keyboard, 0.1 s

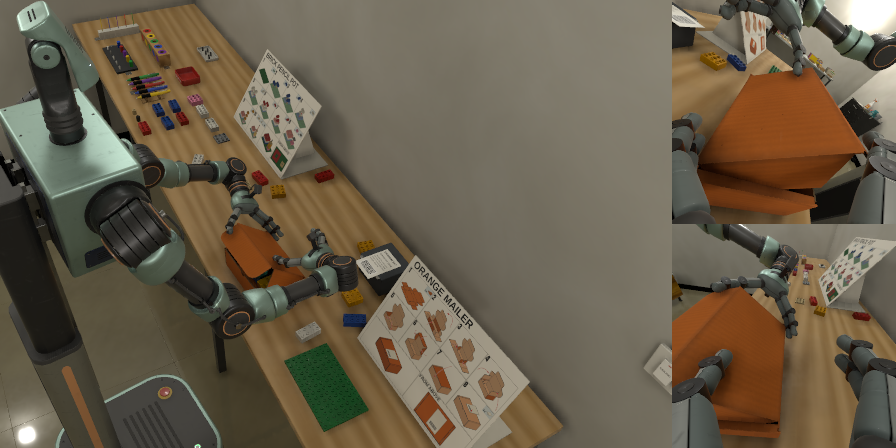R -29 1234 1190, -52 40 75, 78 -14 61, 115, tips 0 -67 146, 12 65 146, -12 65 146. L -153 1277 1271, 38 26 -89, -71 -52 -47, 126, tips 0 92 135, 12 -90 137, -12 -91 136. Base. Camera 2158, 4 69 72, 100 -6 0

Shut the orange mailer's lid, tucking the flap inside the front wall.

L> a1 f2 w1 i1 l1 thumb 0 2 -2 index 0 1 1 middle 0 1 0
